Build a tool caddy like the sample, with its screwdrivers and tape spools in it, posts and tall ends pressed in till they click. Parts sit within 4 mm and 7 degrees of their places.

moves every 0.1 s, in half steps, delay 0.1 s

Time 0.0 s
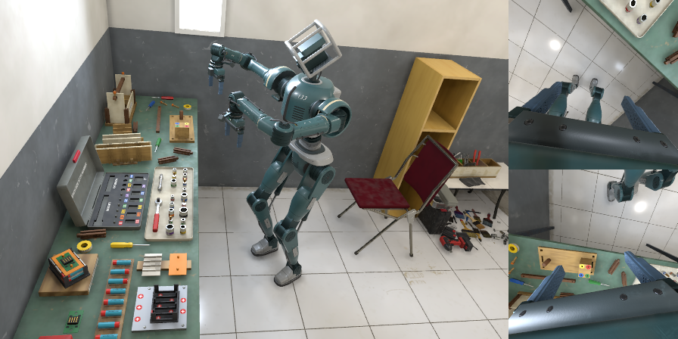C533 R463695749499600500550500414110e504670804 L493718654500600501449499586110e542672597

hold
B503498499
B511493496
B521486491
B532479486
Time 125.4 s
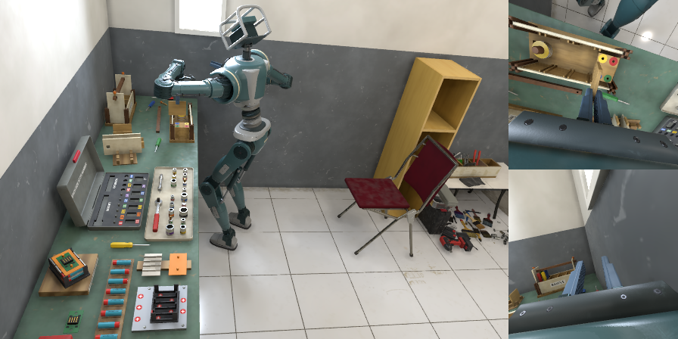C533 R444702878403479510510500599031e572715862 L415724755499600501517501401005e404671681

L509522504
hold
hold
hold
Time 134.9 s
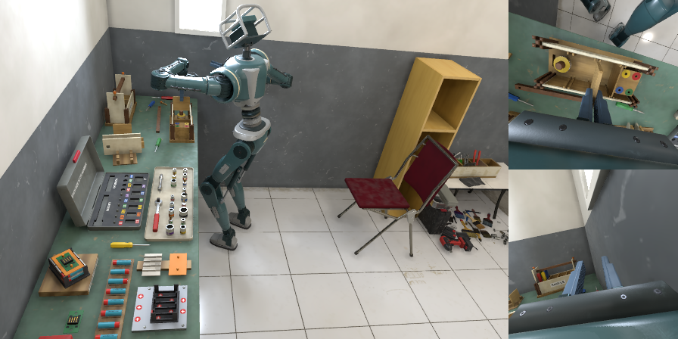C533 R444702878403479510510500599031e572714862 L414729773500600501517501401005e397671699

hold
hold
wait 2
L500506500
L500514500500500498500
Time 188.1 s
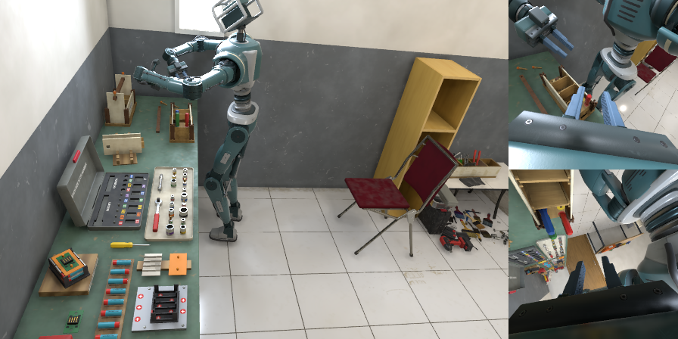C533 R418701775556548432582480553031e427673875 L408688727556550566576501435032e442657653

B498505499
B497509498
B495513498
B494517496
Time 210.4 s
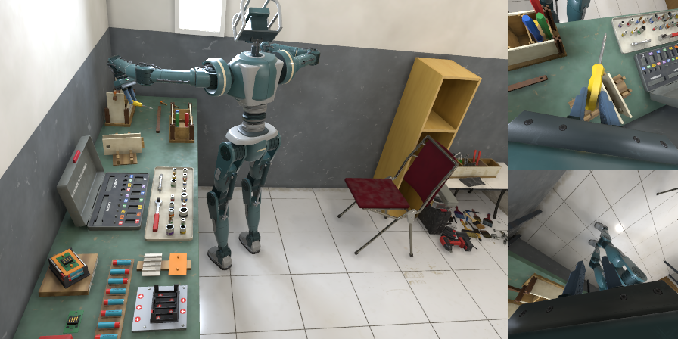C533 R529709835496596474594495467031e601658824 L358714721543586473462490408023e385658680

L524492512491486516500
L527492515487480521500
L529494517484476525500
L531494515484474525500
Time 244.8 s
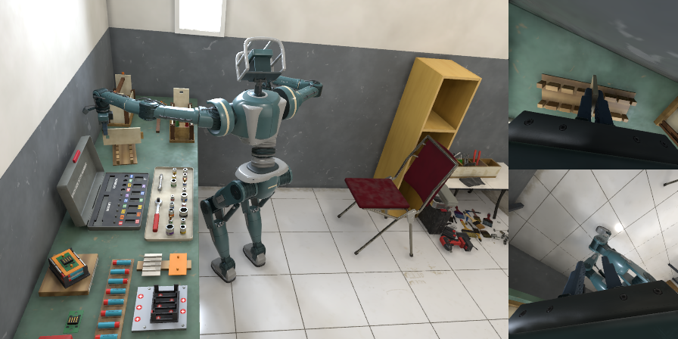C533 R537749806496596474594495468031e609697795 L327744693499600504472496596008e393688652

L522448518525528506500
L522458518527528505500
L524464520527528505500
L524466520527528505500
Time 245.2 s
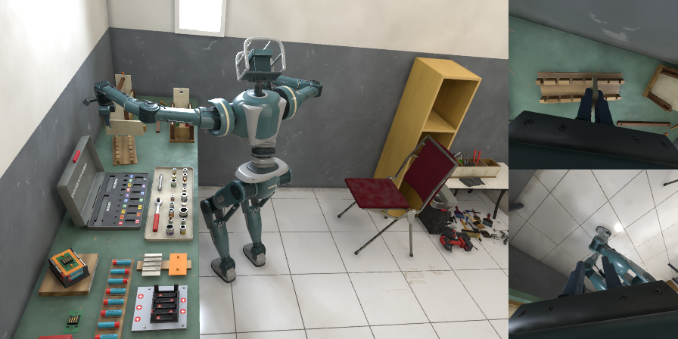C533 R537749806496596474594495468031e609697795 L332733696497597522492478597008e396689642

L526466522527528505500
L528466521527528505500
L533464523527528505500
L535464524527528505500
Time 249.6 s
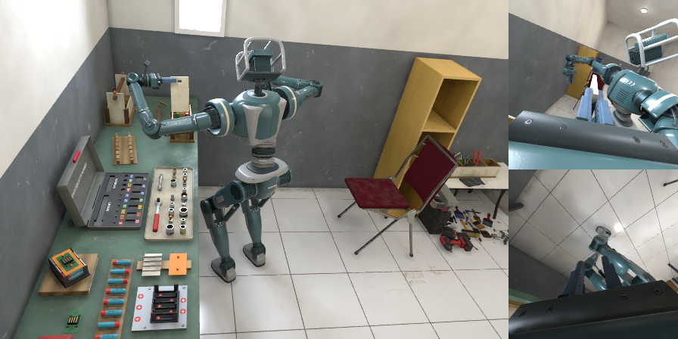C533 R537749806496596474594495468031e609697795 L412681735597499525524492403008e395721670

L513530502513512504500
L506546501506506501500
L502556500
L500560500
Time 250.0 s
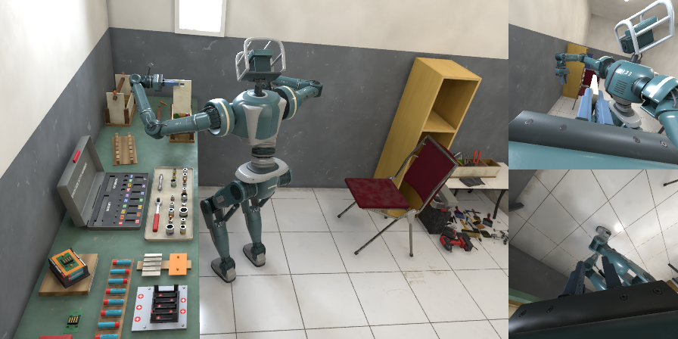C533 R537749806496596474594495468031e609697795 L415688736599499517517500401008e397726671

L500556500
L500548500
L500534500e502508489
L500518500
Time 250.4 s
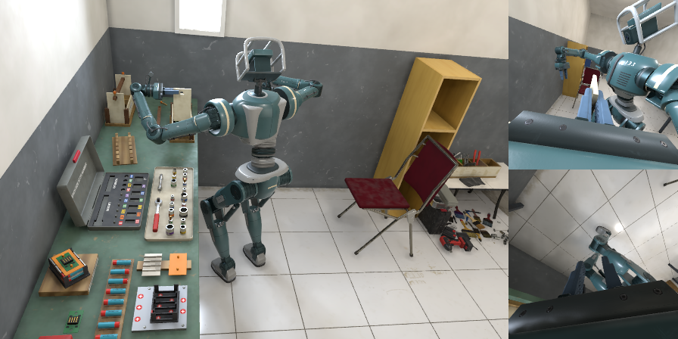C533 R537749806496596474594495468031e609697795 L415699736599499517517500401008e399730668

hold
hold
hold
L502504500
L502510498500500502500
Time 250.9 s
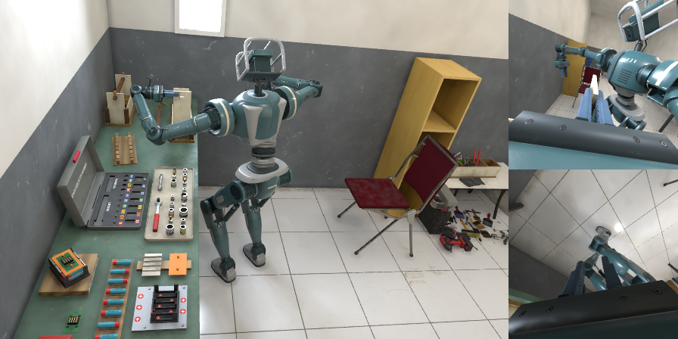C533 R537749806496596474594495468031e609697795 L415701736599499517517500401008e399730668

L502514498
L500512498
L500514500
L500518500
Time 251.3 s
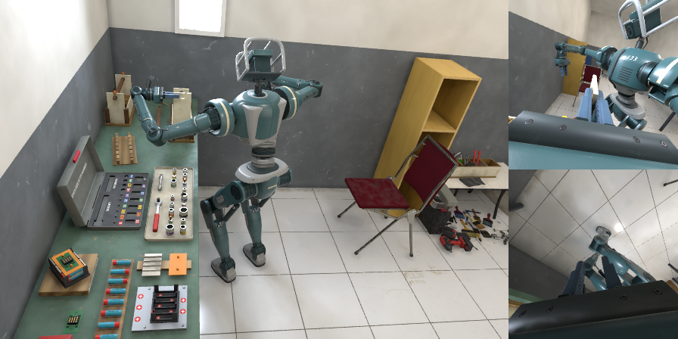C533 R537749806496596474594495468031e609697795 L415703735599500517517501401008e399731667

L500540500
L500560500
L500570500
L500566500
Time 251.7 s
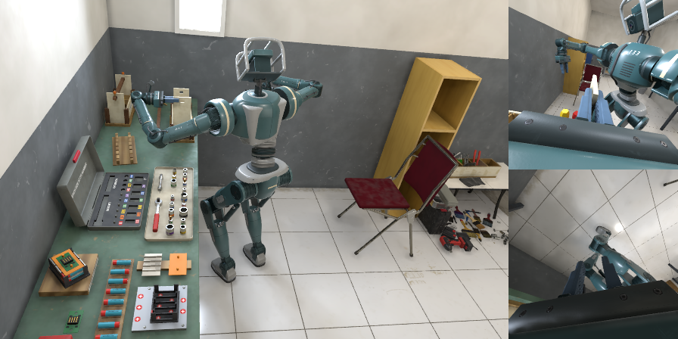C533 R537749806496596474594495468031e609697795 L415713735599500517517501401008e401735666

L500548500
L500526500
L502510500
hold
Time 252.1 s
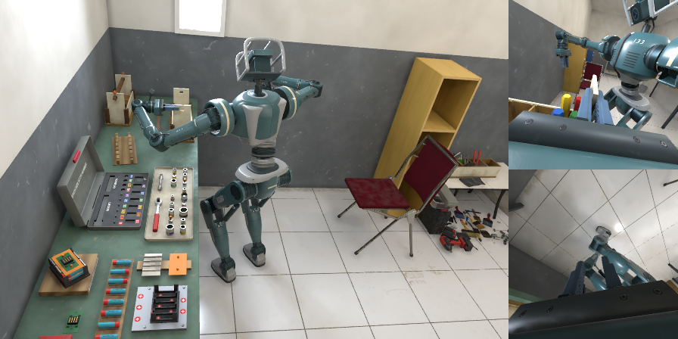C533 R537749806496596474594495468031e609697795 L415721735599500517517501401008e403737666

hold
hold
L498502498500500498500
L498506498e499496496
L500508500
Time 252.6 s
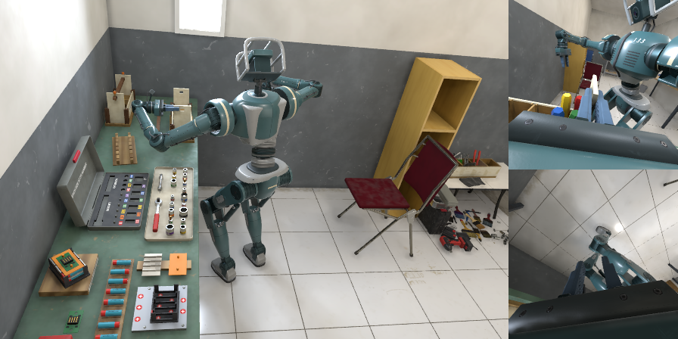C533 R537749806496596474594495468031e609697795 L415722735599499517517501401008e403737665

L500508500
L500508500
L500508500
L500508500
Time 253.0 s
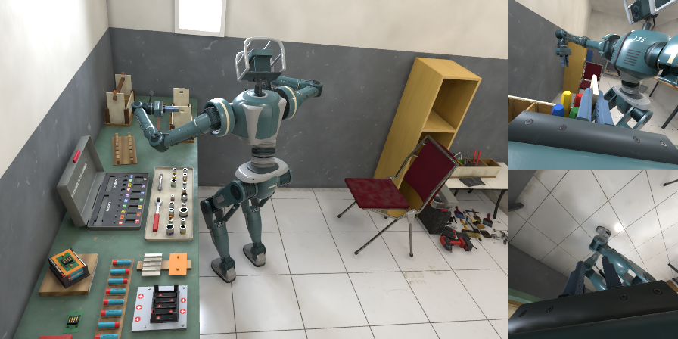C533 R537749806496596474594495468031e609697795 L415724735599499517517501401008e403737665

L500508500
hold
hold
hold
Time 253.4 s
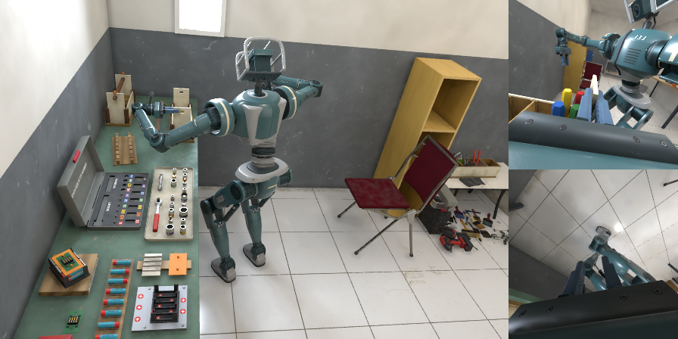C533 R537749806496596474594495468031e609697795 L415725735599499517517501401008e403738665

L500506500
L500510500
L502510500
hold
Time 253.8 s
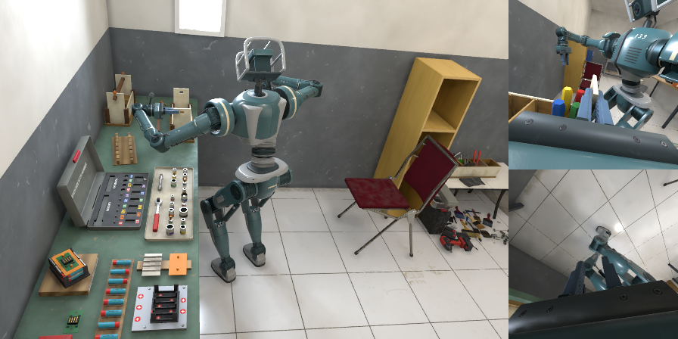C533 R537749806496596474594495468031e609697795 L415727736599499517517501401008e403738665

L500502498
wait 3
L500500500
L500500500500500500510
L500500500500500500508
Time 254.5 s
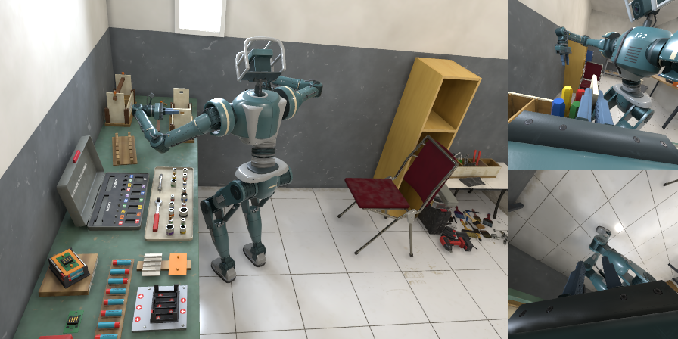C533 R537749806496596474594495468031e609697795 L415727735599499517517501401012e403738665

hold
hold
hold
hold
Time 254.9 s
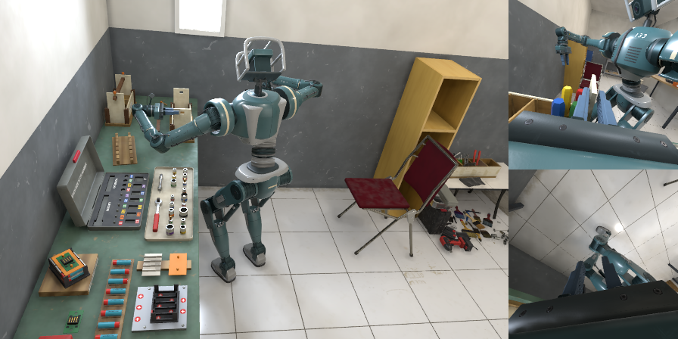C533 R537749806496596474594495468031e609697795 L415727735599499517517501401016e403738665

hold
hold
L500490500
L500476500
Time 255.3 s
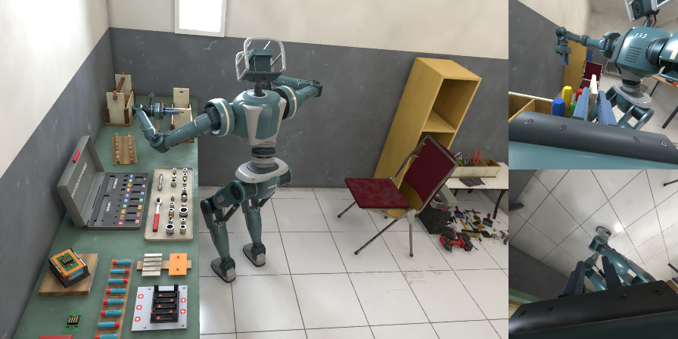C533 R537749806496596474594495468031e609697795 L415726735599499517517501401016e403738665

L502460500
L506454501
L513468502
L519488505
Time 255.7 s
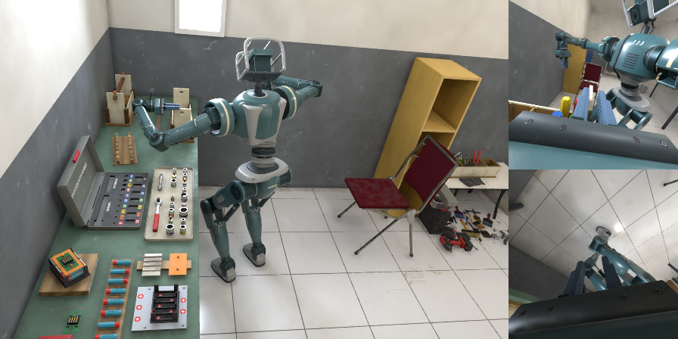C533 R537749806496596474594495468031e609697795 L416718736599499517517501401016e402736665

L515500503
hold
L500500500
L498500500500500500485
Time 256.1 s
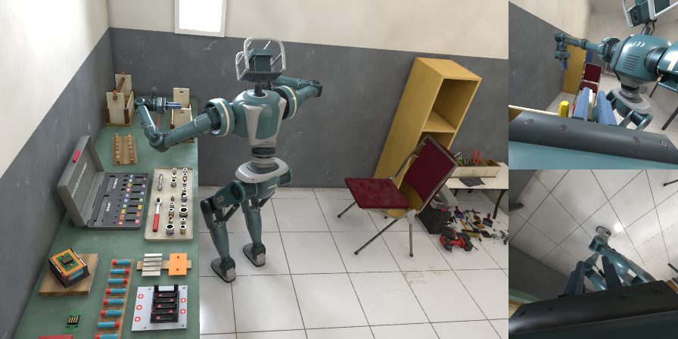C533 R537749806496596474594495468031e609697795 L418718736599499517517501401016e403737665

hold
hold
hold
hold
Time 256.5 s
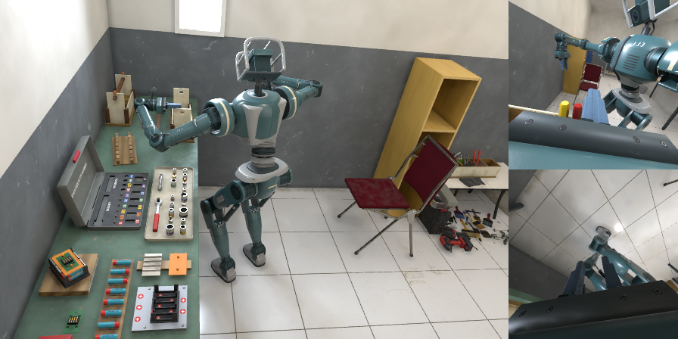C533 R537749806496596474594495468031e609697795 L418718736599499517517501401000e403737665

L500506500
L500514500
L500522500
L500524500
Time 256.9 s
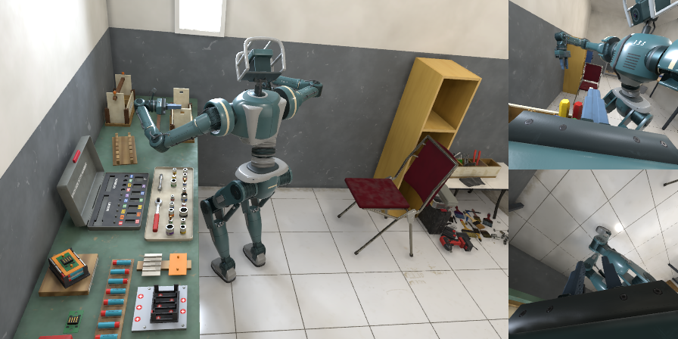C533 R537749806496596474594495468031e609697795 L418720736599499517517502402000e403738665

R500500500 L502530500e501504494
L502536502
L502538502
hold
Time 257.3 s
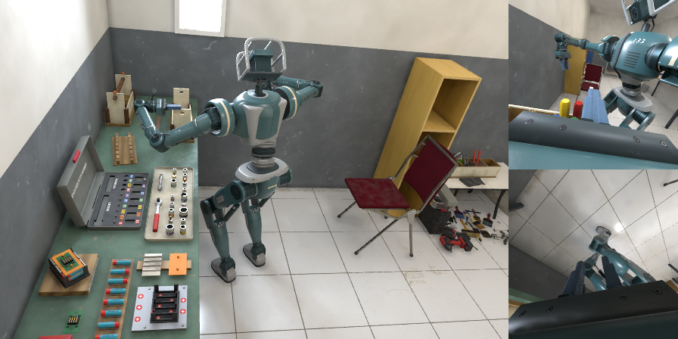C533 R537749806496596474594495468031e609697795 L418720736598499517517504402000e403737665

hold
R496484501 L503522504
R491464497 L503506504
R482438489 L502478502
R472420479 L506450499
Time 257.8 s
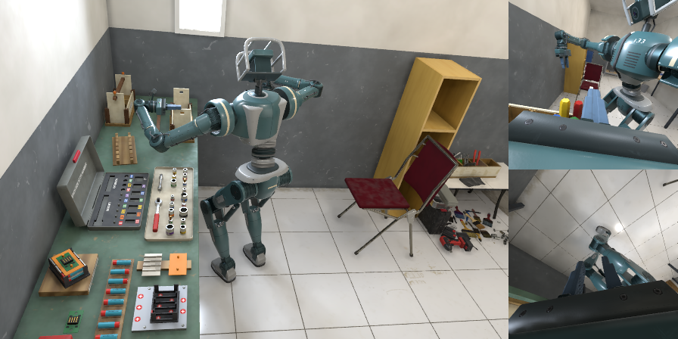C533 R536744805496596474594495468031e608697796 L418720736599500517517502401000e402737664

R459416467 L532436486
R448420459 L560444471
R441426454 L576458462e502492441
R439430452 L576466462
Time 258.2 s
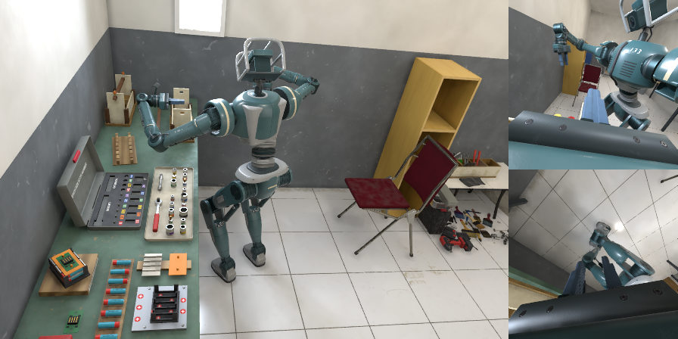C533 R527727798496597474595495468031e599692802 L426708732599500517517501401000e402735657

R439434452 L558470473
R443438455 L532472486
R460448469 L511484494
R478462482 L504494497
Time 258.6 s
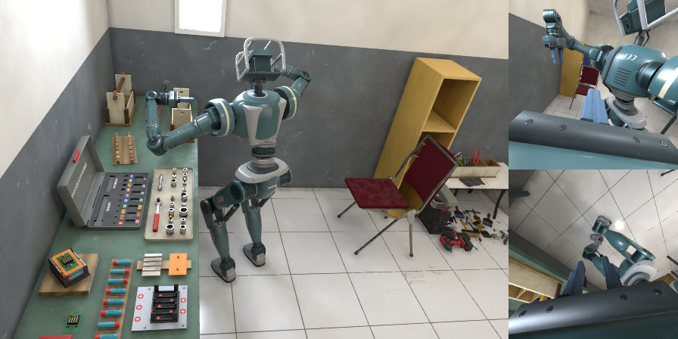C533 R515713788497596474595494468031e586685807 L437702727599499517517501401000e402734652

R491480494
R498494498
hold
hold
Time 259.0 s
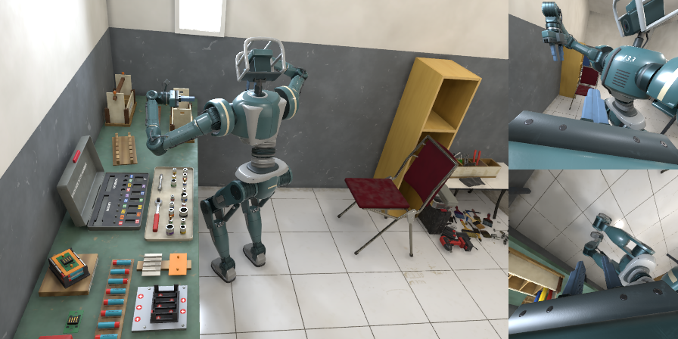C533 R514709787497596474595495468031e584684807 L437702727599499517517501401000e402734652

hold
hold
R500502502
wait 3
B501499503
B504496513
B508493528
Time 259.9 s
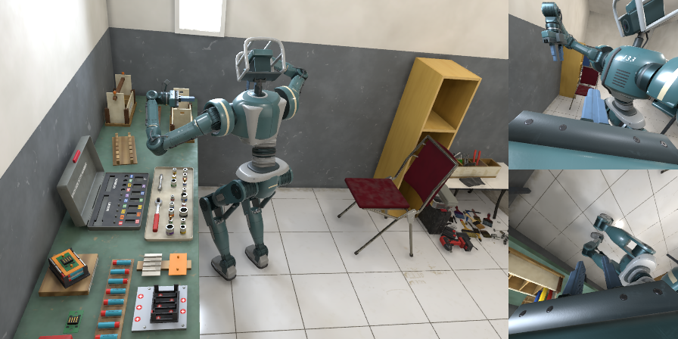C533 R513709787497596474595495468031e583684809 L437702727598499518518501402000e403734652

B513489543
R498502500 L498500500 B516486556
B519483565
B521482572
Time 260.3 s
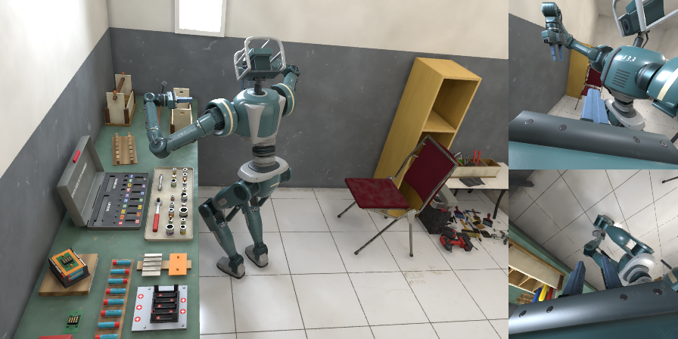C533 R500710793500596473598495481031e565684825 L433702723595499531531501405000e410734642

R500500500 B522482575
B522482576
B521482572
B519484565
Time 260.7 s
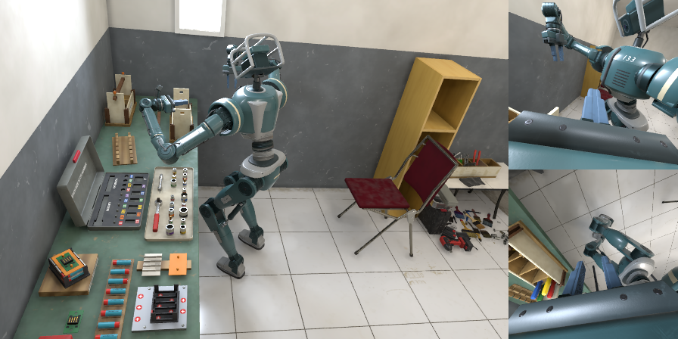C533 R479710797506596474600494503031e535684843 L428702714586499551551501414000e424734631

B517486556
B513489544
B509492530
B504496515
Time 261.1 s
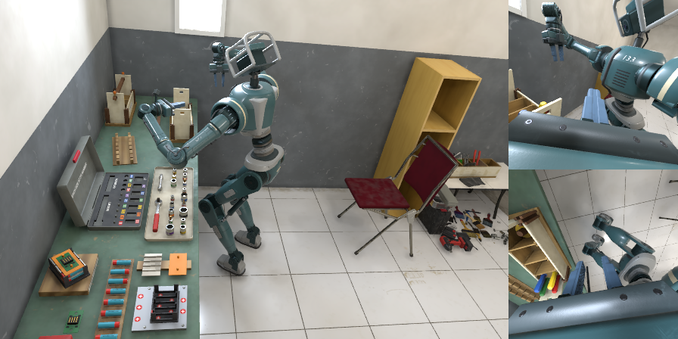C533 R463710798510596475598494518031e514684851 L426702708578499563563501422000e433734626

B502498509
B505496515
B510491530
B515486545
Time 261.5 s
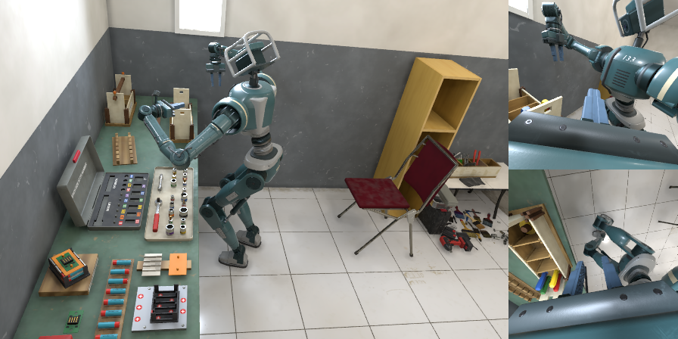C533 R459709798511596476597495523031e506684853 L426702706575499566566501425000e436734624

B519483557
B523480566
B526479572
B527478576
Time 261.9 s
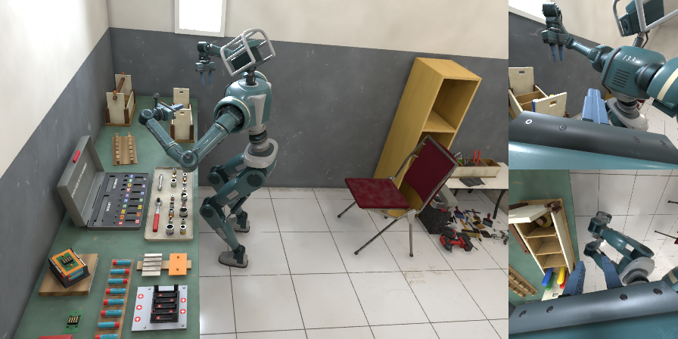C533 R441709796515596478592495539031e476684859 L424702701562499578578501438000e449734621

B526478576
B525479572
B523481566
B520483557
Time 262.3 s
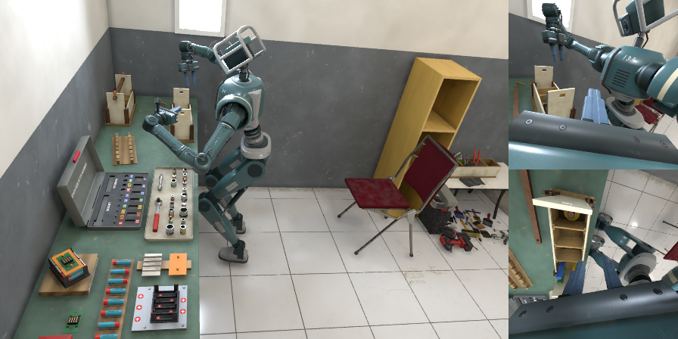C533 R419709790519596482582495558031e440684859 L423702693544499590590501456000e464734621

B515486546
B511490533
B506495518
hold
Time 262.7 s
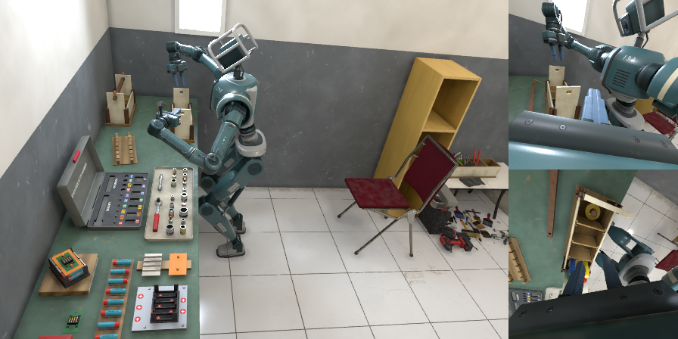C533 R407710785522596484574494567031e423684856 L423702689533499594594501467000e472734622

hold
hold
hold
hold
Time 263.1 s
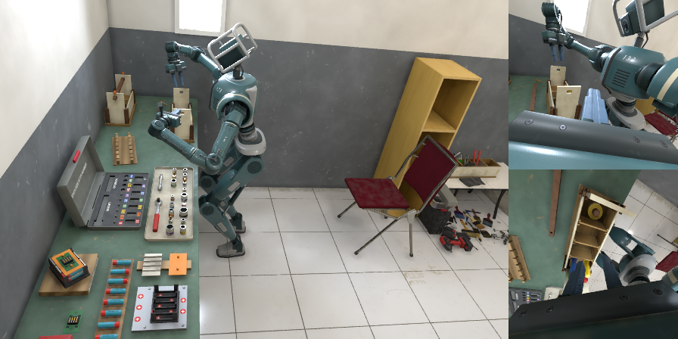C533 R407710784522596484574495567031e424684856 L423702688533499594595501467000e472734622

L497498507494498501534
L491496516488496502500
L483502528480492502500
L476512539472490501500
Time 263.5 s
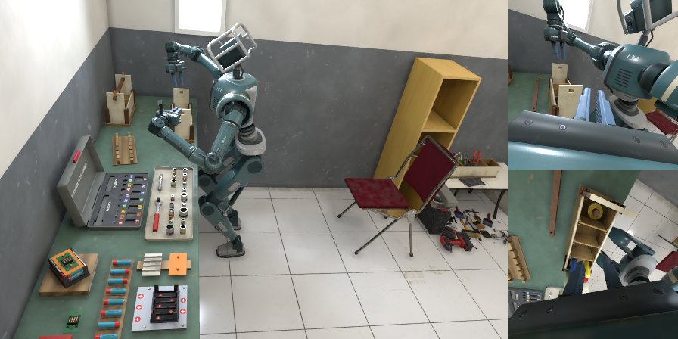C533 R407710784522596484574495567031e424684856 L421702692530507595595499470021e469732622

L470522548466490502500
L465528555464488504500
L462536562464488504500
L457540569464488502500
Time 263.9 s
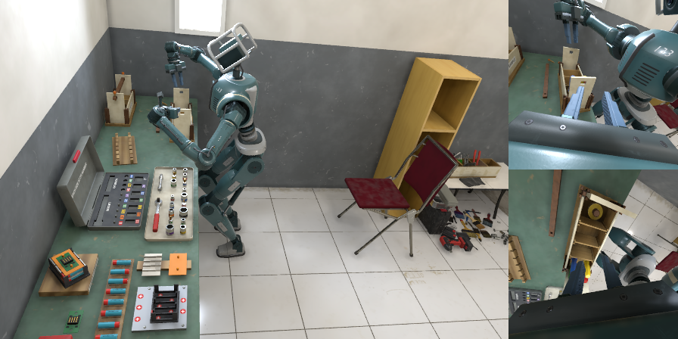C533 R407710784522596484574495567031e424684856 L414708703522531592597494478034e460729624

L454546573464488502500e438480527
L453550578464488504500
L453556578464488504500
L451558578466486504500
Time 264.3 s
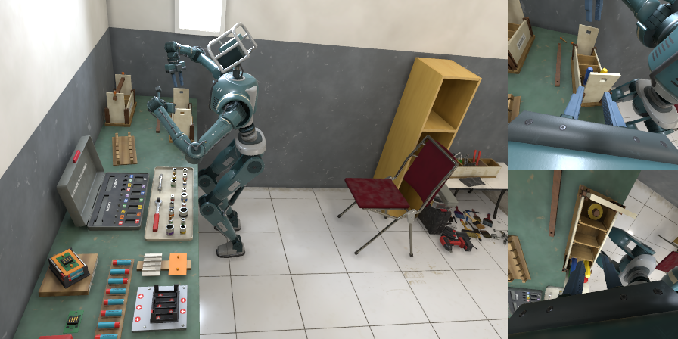C533 R407710784521596484574495567031e424684856 L404718719514555583599492488034e446725631

L451560578466486504500
L453562576466488502500
L454566573466488502500
L454568571464488502500
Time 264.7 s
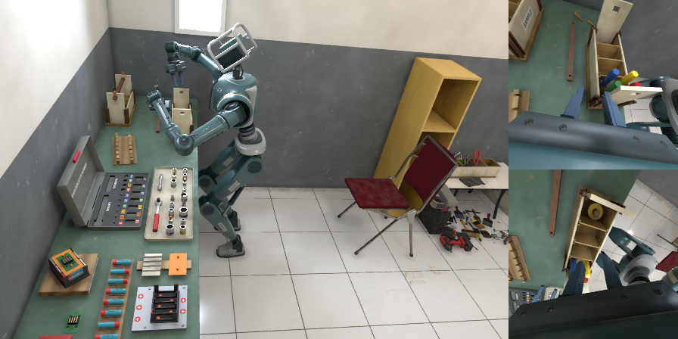C533 R407710784522596484574495567031e424684856 L394731735507573568600492499034e433722644

L457572567464488504500
L458574562464488504500
L463574555464488502500
L466574549466488502500e465482577
